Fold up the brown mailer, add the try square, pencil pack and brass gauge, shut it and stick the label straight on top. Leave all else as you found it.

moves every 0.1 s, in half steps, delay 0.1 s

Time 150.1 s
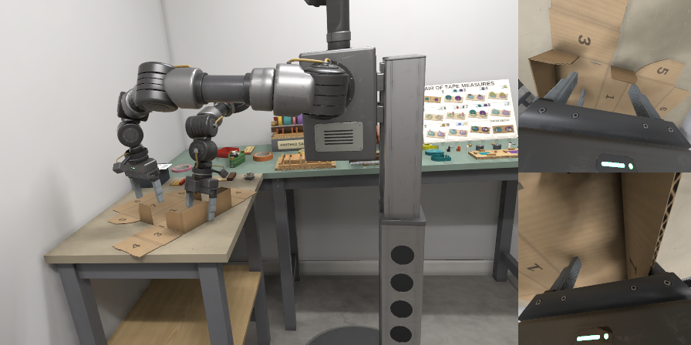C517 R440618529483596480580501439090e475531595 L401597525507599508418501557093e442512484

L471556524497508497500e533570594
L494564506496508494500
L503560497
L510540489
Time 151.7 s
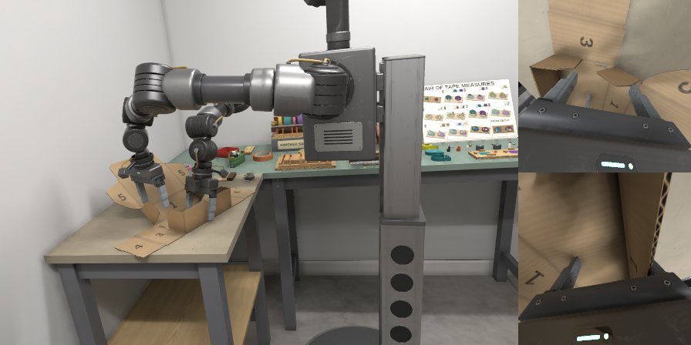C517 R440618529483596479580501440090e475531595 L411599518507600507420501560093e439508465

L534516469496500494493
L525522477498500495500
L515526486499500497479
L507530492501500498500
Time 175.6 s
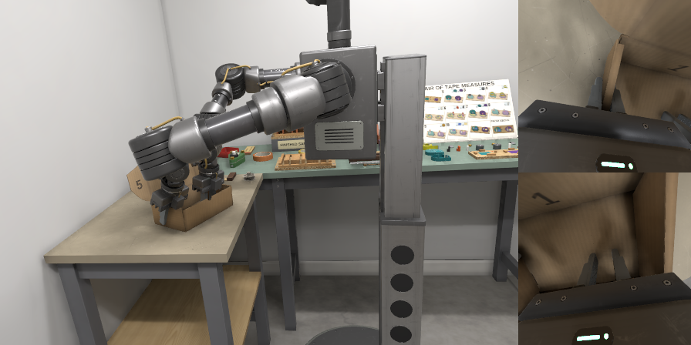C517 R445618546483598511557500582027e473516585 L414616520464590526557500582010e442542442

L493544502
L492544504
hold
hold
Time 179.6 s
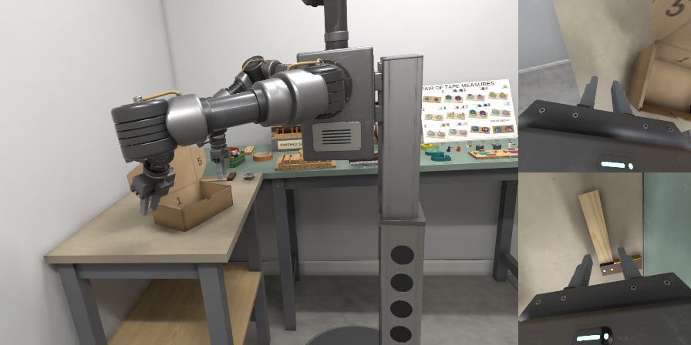C517 R450617626499600501515499599045e497513645 L412594493461588527557500582026e447524415

R501514498499500502497
hold
R500500500500500500496
hold
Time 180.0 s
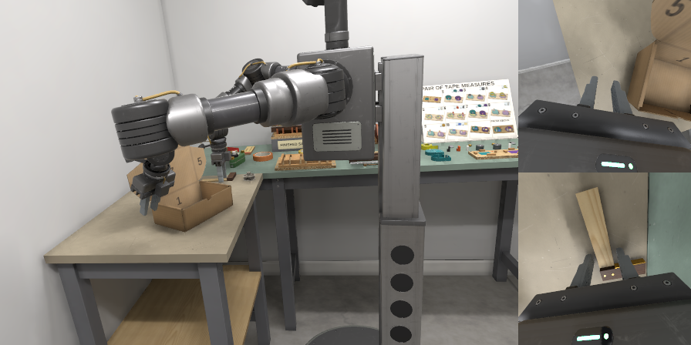C517 R450619626499600501515499599038e497514645 L412594493461588527557500582026e447524415

R500500500500500500497
hold
R500500500500500500497
hold
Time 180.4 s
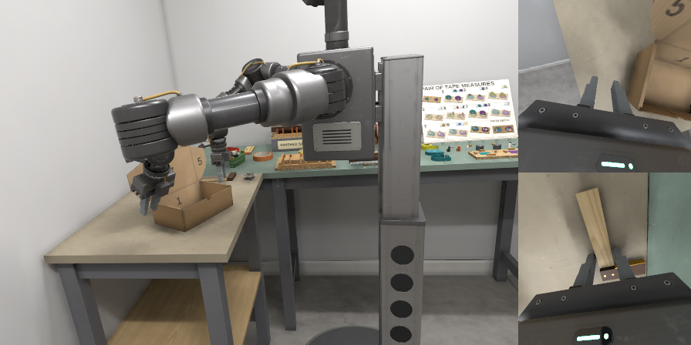C517 R450619625499600501515499599032e497514645 L412594493461588527557500582026e447524415

R500500500500500500497
hold
R502500501500500500497
hold
R500500500500500500497
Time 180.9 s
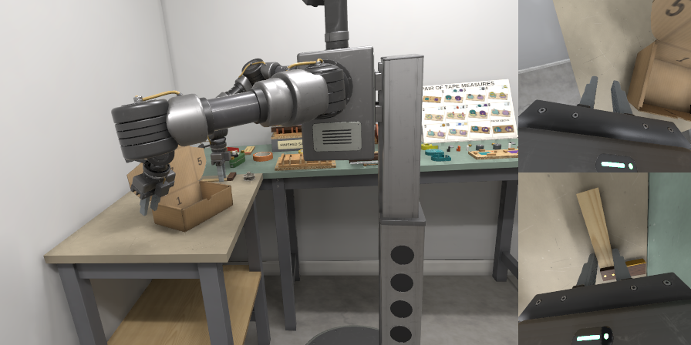C517 R450619625499600501515499599027e497514645 L412594493461588527557500582026e447524415

R500500500
hold
R500496500
R500484500
R500466500
R501436498
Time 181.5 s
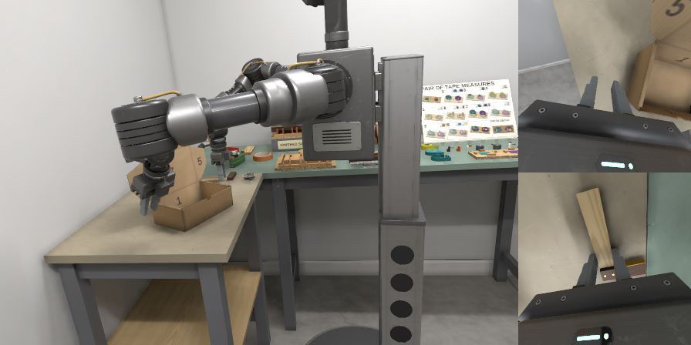C517 R450617626499600501515499599027e498512645 L412594493461588527557500582026e447524415

R503412497
R503400499
R503406499
R501440498
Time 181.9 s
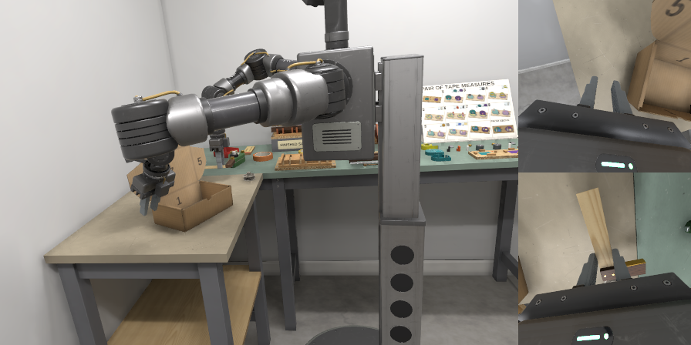C517 R450599625499600501515499599027e502500647 L412594493461588527557500582026e447524415

R500478500
hold
hold
hold
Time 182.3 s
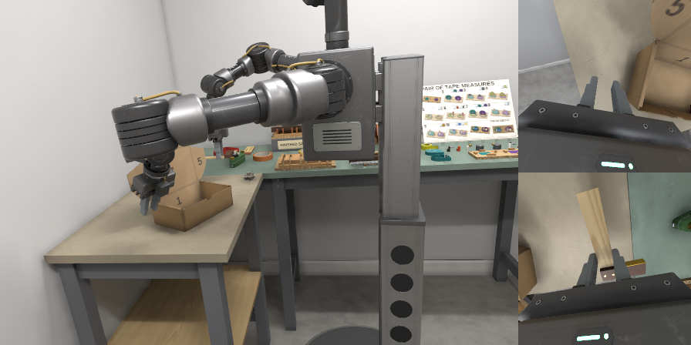C517 R450594625499600501515499599027e502499647 L412594493461588527557500582026e447524415

R521488476500492500500
R540476451500480500500
R557468433502464501500
R566466426503452499500
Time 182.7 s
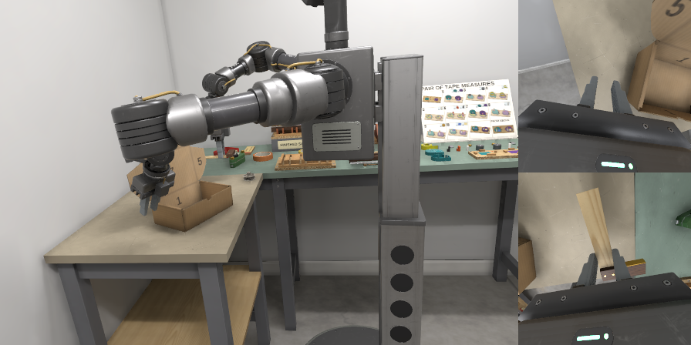C517 R455591619499600501506499600027e504495647 L412594493461588527557500582026e447524415

R560456417501444498500
R546446416499442497500
R526440412499444497500
R509440406501448498500e474446440
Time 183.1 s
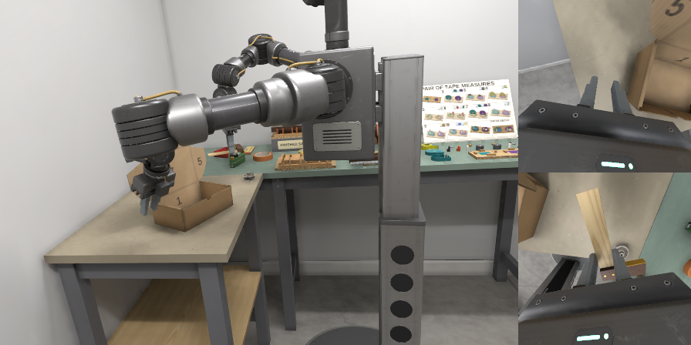C517 R467581602498600501467498594027e503486642 L412594493461588527557500582026e447524415

R491454397501452498500e460454425
R478470393501456498500e451470415
R466500395501464498500e444496413
R458526401498470499500e440516409
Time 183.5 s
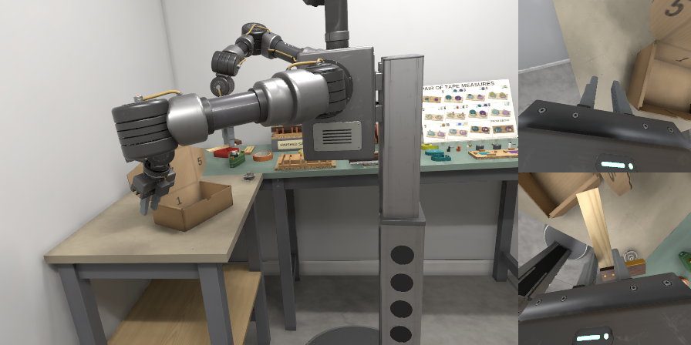C517 R464573581499600502438498578027e493480625 L412594493461588527557500582026e447524415

R452550411498476499500
R452566420500480500500
R455580429500484500500
R454584437499486502500
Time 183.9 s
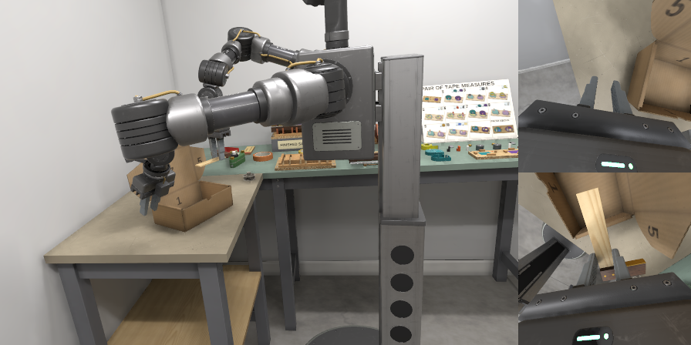C517 R455584563500600502425499566027e481489607 L412594493461588527557500582026e447524415

R455590446499490502500
R458594450499492502500
R462592457499494502500
R468582465499494502500
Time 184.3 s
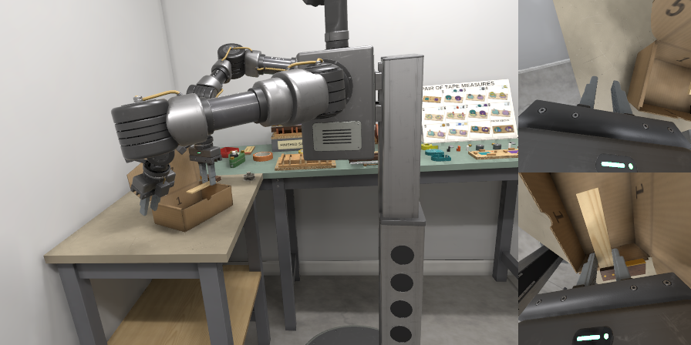C517 R446603551500600502420499560028e475505593 L412594493461588527557500582026e447524415

R479572482
R491558497
R499542504
R501530503500502500511
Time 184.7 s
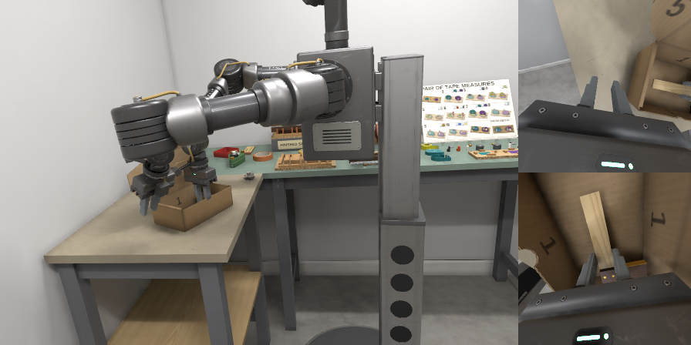C517 R442617547499600501419498559028e473514589 L412594493461588527557500582026e447524415

R501516503
hold
hold
hold
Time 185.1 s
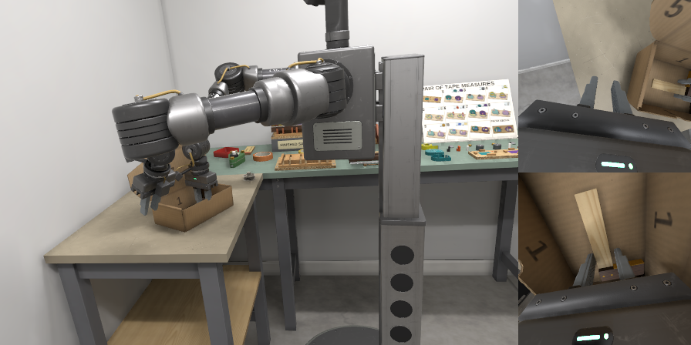C517 R442619548499600501419499559039e473515589 L412594493461588527557500582026e447524415

hold
R501482498
R503458499
R501436498
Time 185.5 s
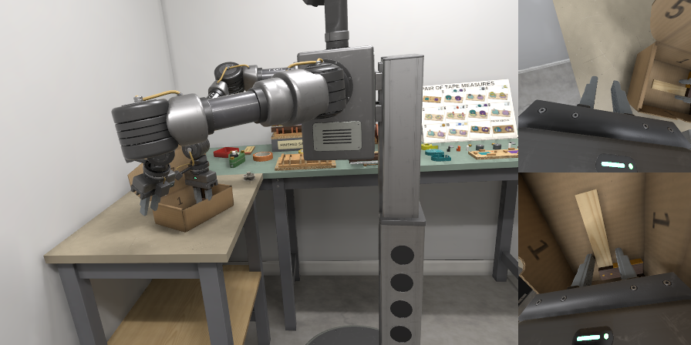C517 R442613547499600501419499559039e473513589 L412595493461588527557500582026e447524415

R503428499e507442505
R502416501
R502406501
R500410500
